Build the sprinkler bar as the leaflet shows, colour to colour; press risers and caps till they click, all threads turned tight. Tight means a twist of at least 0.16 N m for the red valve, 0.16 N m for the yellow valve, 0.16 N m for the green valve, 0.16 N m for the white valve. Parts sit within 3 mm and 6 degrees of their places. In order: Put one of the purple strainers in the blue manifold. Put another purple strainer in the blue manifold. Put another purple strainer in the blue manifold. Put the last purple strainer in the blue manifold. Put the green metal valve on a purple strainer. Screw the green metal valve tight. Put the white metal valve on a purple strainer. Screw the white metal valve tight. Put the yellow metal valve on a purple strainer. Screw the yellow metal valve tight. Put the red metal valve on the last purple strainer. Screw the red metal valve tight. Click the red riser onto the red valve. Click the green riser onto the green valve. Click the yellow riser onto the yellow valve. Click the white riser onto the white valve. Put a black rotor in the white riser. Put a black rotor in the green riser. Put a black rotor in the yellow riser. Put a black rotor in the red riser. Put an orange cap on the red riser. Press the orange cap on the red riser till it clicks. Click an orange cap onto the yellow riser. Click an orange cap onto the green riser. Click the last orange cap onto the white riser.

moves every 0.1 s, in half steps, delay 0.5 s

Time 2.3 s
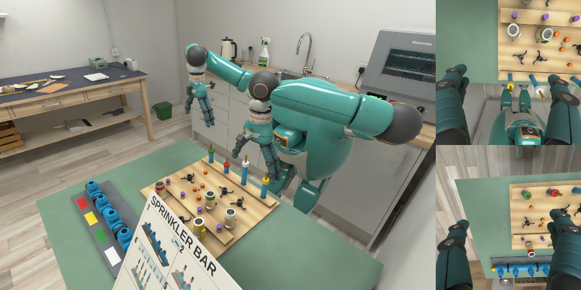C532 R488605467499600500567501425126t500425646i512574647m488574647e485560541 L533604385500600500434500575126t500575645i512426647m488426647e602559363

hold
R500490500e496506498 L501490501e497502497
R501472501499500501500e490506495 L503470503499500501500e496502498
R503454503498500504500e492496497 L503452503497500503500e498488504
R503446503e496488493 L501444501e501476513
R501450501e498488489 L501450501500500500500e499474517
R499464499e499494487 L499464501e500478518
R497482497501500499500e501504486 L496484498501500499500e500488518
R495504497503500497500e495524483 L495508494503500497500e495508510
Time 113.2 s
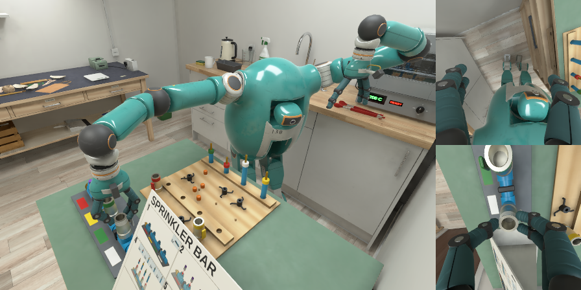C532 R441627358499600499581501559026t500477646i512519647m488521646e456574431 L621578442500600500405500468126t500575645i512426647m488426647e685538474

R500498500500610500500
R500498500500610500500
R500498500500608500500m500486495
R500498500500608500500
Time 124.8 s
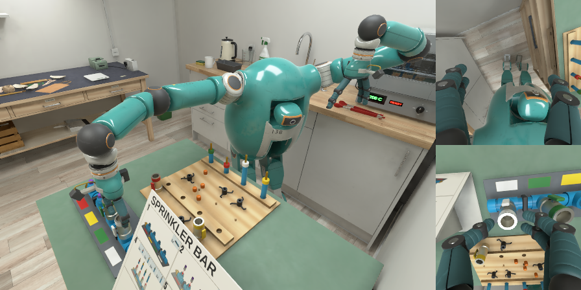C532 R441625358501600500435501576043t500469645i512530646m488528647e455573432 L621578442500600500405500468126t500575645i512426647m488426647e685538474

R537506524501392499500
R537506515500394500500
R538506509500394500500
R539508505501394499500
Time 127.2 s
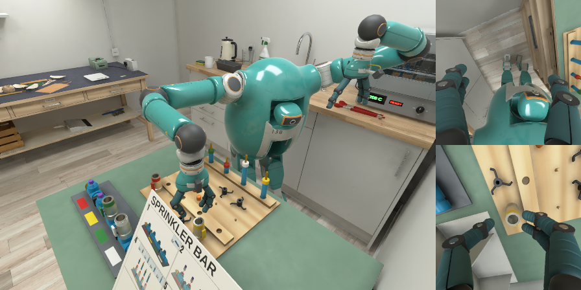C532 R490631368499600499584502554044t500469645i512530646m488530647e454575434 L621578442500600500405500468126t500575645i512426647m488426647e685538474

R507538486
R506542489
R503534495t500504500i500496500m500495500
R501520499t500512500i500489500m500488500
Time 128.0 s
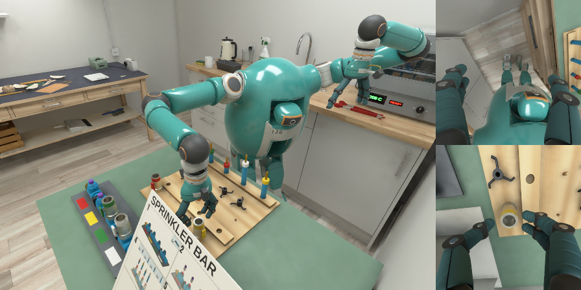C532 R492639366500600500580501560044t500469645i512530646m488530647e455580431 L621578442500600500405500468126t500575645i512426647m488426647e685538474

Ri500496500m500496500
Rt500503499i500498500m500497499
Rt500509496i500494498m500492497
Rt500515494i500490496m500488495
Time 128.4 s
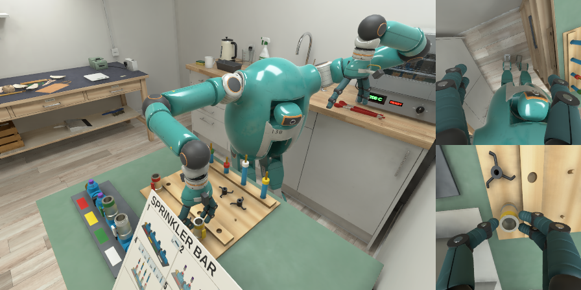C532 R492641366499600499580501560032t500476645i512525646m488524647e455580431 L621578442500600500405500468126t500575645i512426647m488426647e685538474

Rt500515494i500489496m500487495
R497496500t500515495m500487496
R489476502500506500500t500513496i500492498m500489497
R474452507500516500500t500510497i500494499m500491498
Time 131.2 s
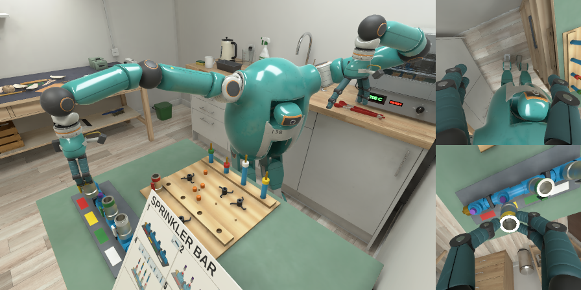C532 R408617387500600500539500408023t500480645i512519646m488520647e447558450 L621578442500600500405500468126t500575645i512426647m488426647e685538474

R516506524
R517512528499502501500
R516518524497502500500
R509520513
R501518504
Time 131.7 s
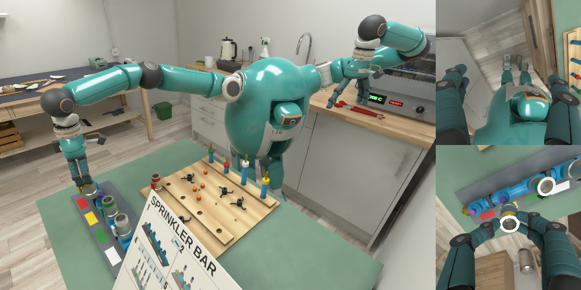C532 R408617387500600500539500408023t500480645i512519646m488520647e447556452 L621578442500600500405500468126t500575645i512426647m488426647e685538474

R500514500
R500510500
R499508499
R497510500
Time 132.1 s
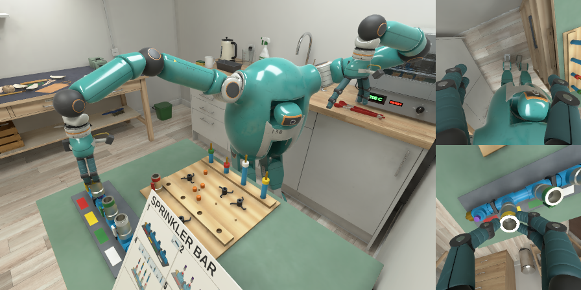C532 R411620392499600499538499407023t500480645i512519646m488520647e449548456 L621578442500600500405500468126t500575645i512426647m488426647e685538474

R499510499
R500508500
hold
hold
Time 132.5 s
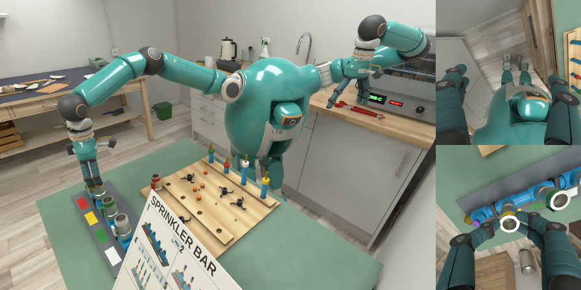C532 R411624392499600499538499408023t500480645i512519646m488520647e449548456 L621578442500600500405500468126t500575645i512426647m488426647e685538474

hold
R500504500
R500508500
hold
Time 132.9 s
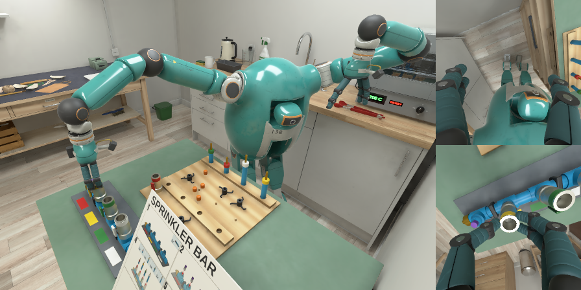C532 R411626392499600499538499408023t500480645i512519646m488520647e448549456 L621578442500600500405500468126t500575645i512426647m488426647e685538474

R500504500500504500500
R500504500500528500500
R501504501500556500500
R503504500501580499500
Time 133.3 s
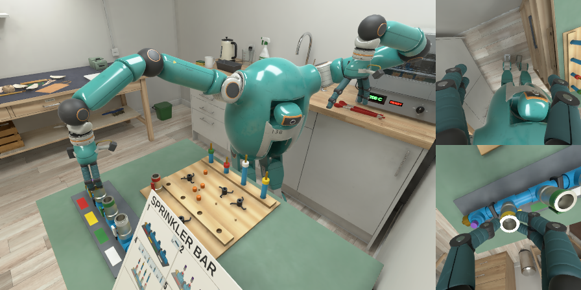C532 R411627392499600499538499408023t500480645i512519646m488520647e448549456 L621578442500600500405500468126t500575645i512426647m488426647e685538474

R503504500500596497500
R501504499499604499500
R503504500500606500500
R503504500501604499500
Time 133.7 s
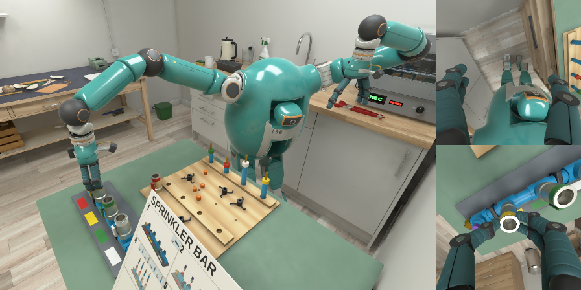C532 R411627392499600499524499403023t500480645i512519646m488520647e448549456 L621578442500600500405500468126t500575645i512426647m488426647e685538474

R500504500500604497500
R500502500499604499500t500514495i500490497m500485494
R503502500500602500500
R503502500501604499500
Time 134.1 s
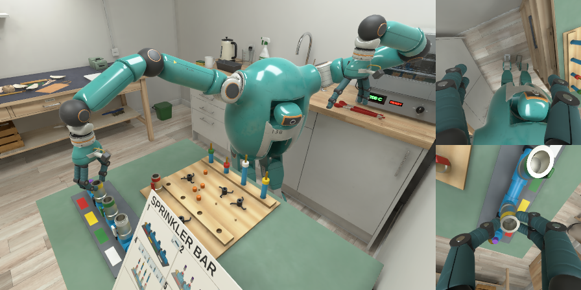C532 R411627392498600499454499411023t500480645i512519646m488521647e449549455 L621578442500600500405500468126t500575645i512426647m488426647e685538474

R501502501500604497500
R501502501499604499500
R501502501501604499500
R501502501501604499500
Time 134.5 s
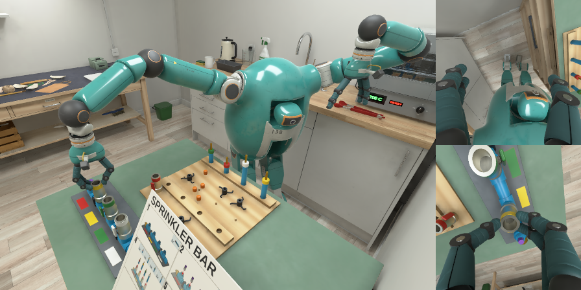C532 R412627392498600500402499479023t500480645i512520646m488521646e449550454 L621578442500600500405500468126t500575645i512426647m488426647e685538474

R501502501501604499500
R501502501499604499500
R503502500499604499500
R503502500500588497500
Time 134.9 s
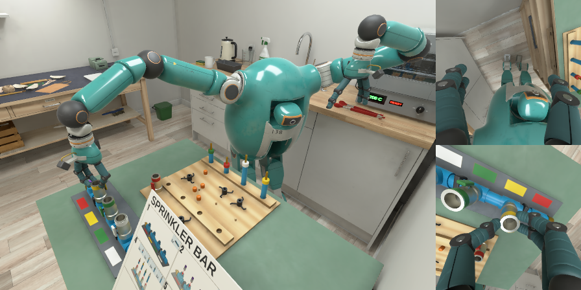C532 R411627391500600501416499554023t500480645i512520646m488521646e449551453 L621578442500600500405500468126t500575645i512426647m488426647e685538474

R503502500500570497500
R504502502501542499500
hold
hold
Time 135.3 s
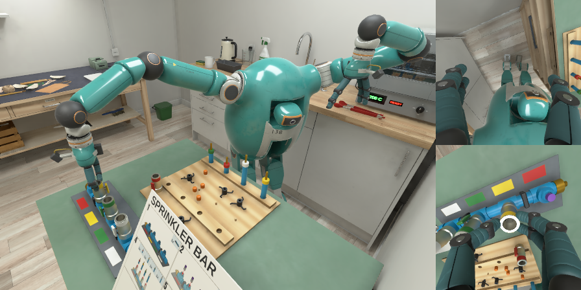C532 R411627391500600501479499598023t500480645i512519646m488521646e449551453 L621578442500600500405500468126t500575645i512426647m488426647e685538474

R506500500t500511496i500493498m500489497
R506498500t500504499i500498499m500496499
Rt500499500i500501500m500501500
R504496499499494499500t500498500i500502500m500502500
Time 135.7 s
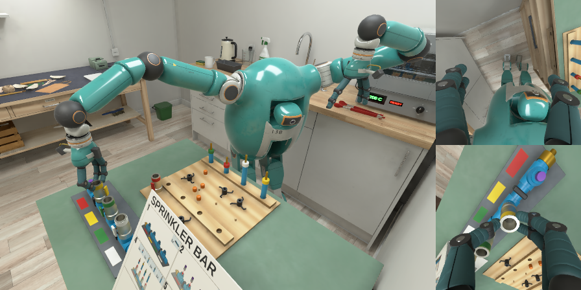C532 R410627391501600501512499599023t500480645i512519646m488520646e449551453 L621578442500600500405500468126t500575645i512426647m488426647e685538474

R504496499500468500500t500497500i500503500m500503500
R503498500500438500500t500497500i500504500m500504500
R500500500500412500500t500496500i500505500m500504500
R500500500500394500500
R500500500500388500500t500497500
R500500500501388501500m500501500
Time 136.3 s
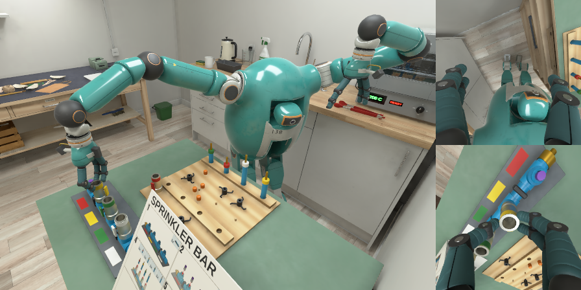C532 R411626391501600501502499600028t500477645i512522646m488522646e449551453 L621578442500600500405500468126t500575645i512426647m488426647e685538474

R500500500501386501500t500499500
R500500500500386500500
R500500500500386500500
R500500500499386501500
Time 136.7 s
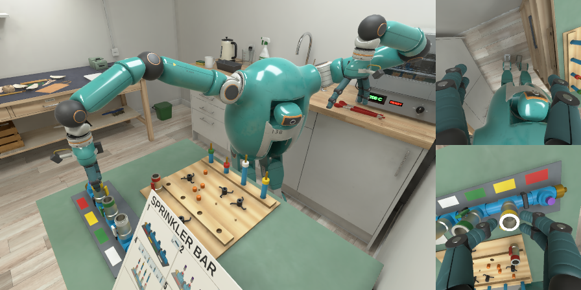C532 R411626391501600501442499581036t500473645i512527646m488526646e449551453 L621578442500600500405500468126t500575645i512426647m488426647e685538474

R500500500499388501500
R500500500501386501500
R500500500501386501500
R499500501500386500500
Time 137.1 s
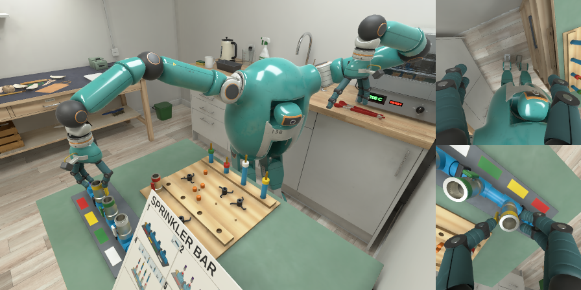C532 R411627391499600501400499497038t500472645i512527646m488527646e448551454 L621578442500600500405500468126t500575645i512426647m488426647e685538474

R500498500500386500500
R500500500501386501500
R500500500501386501500
R500502500500386500500
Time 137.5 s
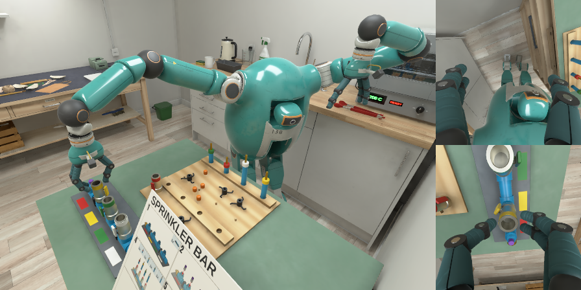C532 R411626391498600500429499430038t500472645i512527646m488527646e448550454 L621578442500600500405500468126t500575645i512426647m488426647e685538474

R500500500500386500500
R499500501501386501500
R499500501501386501500
R500500500500386500500
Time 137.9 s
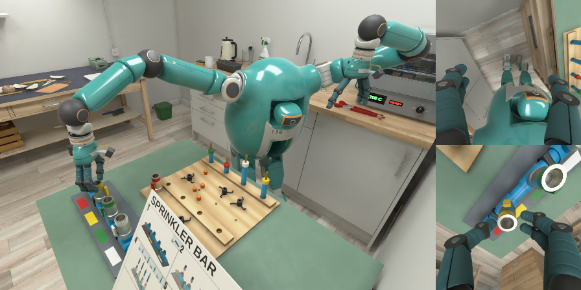C532 R411626391499600499508499400038t500472645i512527646m488527646e448550455 L621578442500600500405500468126t500575645i512426647m488426647e685538474

R500500500500386500500
R500500500500388500500
R500502500501402501500
R500504500500422503500
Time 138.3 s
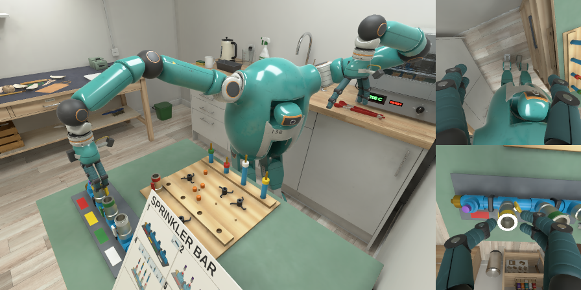C532 R411626391500600499587499450038t500472645i512527646m488527646e448551455 L621578442500600500405500468126t500575645i512426647m488426647e685538474

R500504500500456500500
R500500500
R500500500500498500500
hold
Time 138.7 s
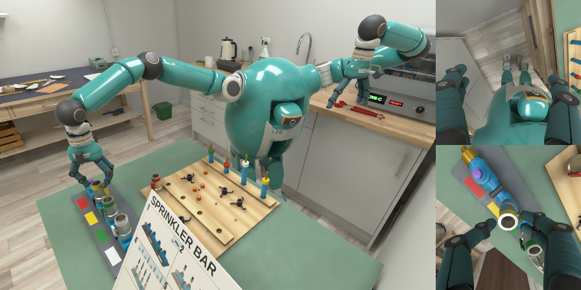C532 R411626391501600499598499521038t500472645i512527646m488527646e447552455 L621578442500600500405500468126t500575645i512426647m488426647e685538474

Rt500504500i500497500m500496500
R499498501499500501500t500505500i500496500
R500498503500500503500t500505500i500496500m500496500
R500498503t500505500i500496500m500496500
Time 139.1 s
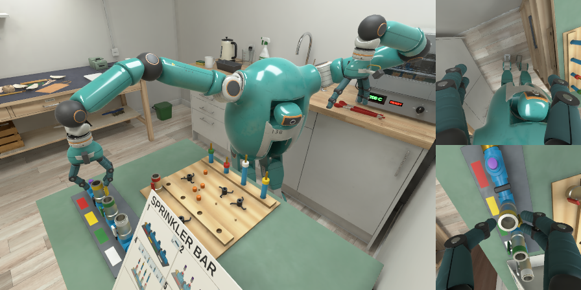C532 R411627391501600500588499547038t500472645i512527646m488527646e447552455 L621578442500600500405500468126t500575645i512426647m488426647e685538474

Rt500502500i500496500m500496500
Rt500499500i500496500m500496500
R500500500500506500500t500502499i500501500m500501500
R500500500500532500500t500509497i500496499m500496499
R500502500500562500500t500514496i500493498m500492498
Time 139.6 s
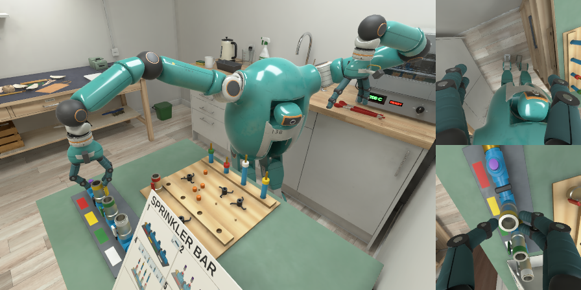C532 R411627392500600499588500547030t500476645i512524646m488523646e447551455 L621578442500600500405500468126t500575645i512426647m488426647e685538474

R501502501500588500500t500510497i500495498m500494498
R501500501500606500500t500511496i500493498m500493497
R501500501500612500500t500513495i500492497m500491497
R503500500500614500500t500515494i500490497m500489496
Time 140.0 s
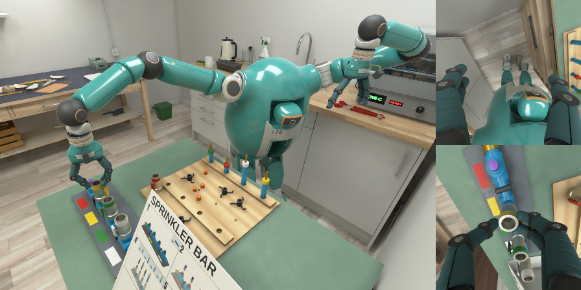C532 R411627392500600500591500542027t500477645i512521646m488520646e448551455 L621578442500600500405500468126t500575645i512426647m488426647e685538474

R501500499499612499500t500516494
R500500500499612499500t500518493i500488496m500487496
R501500499499614499500t500516494i500490497m500488497
R501500499500614500500t500513495i500491497m500490497
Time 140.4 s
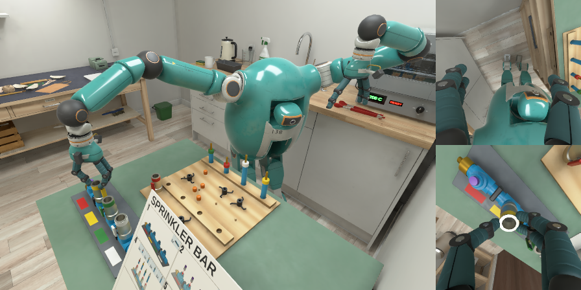C532 R411627392499600500597501474023t500479645i512520646m488519646e448551455 L621578442500600500405500468126t500575645i512426647m488426647e685538474

R499500499500614500500
R499500499499614499500
R499500499499614499500t500515494
R499500499500614500500t500517494i500489497m500488496
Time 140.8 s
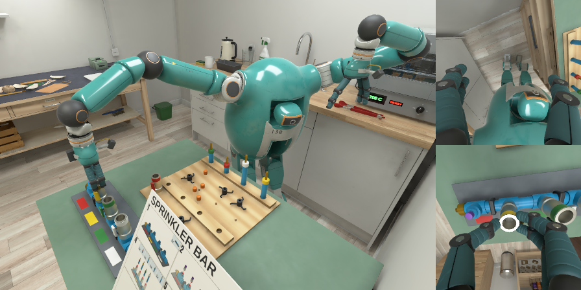C532 R411627392499600500544501410022t500480645i512519646m488519646e448551455 L621578442500600500405500468126t500575645i512426647m488426647e685538474

R499500499500616500500t500519493i500487496m500486495
R497500500499616499500t500520492
R497500500499614499500i500487495
R497500500500614500500
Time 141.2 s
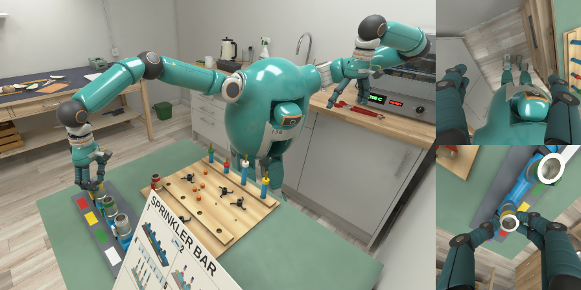C532 R411627392500600501470501404022t500480645i512519646m488519646e448551455 L621578442500600500405500468126t500575645i512426647m488426647e685538474

R497500500500614500500
R499498501500612500500
R499498501500614500500
R499500501500614500500
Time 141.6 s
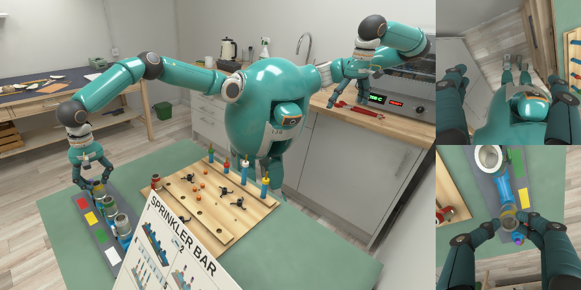C532 R411627392501600500404501471022t500480645i512519646m488519646e448551454 L621578442500600500405500468126t500575645i512426647m488426647e685538474

R499500501500614500500
R500498503499612499500
R500500503499598499500
R500500503501576499500
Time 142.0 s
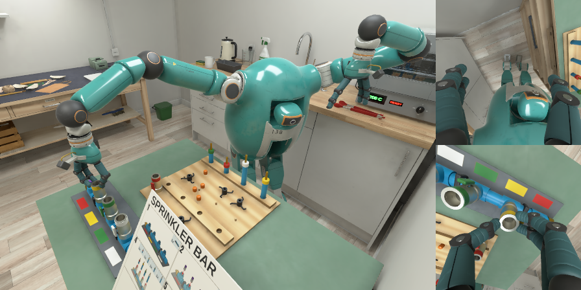C532 R411627392501600500416501554022t500480645i512519646m488519646e448551454 L621578442500600500405500468126t500575645i512426647m488426647e685538474

R500498503501544499500
hold
R501498501500502500500
hold
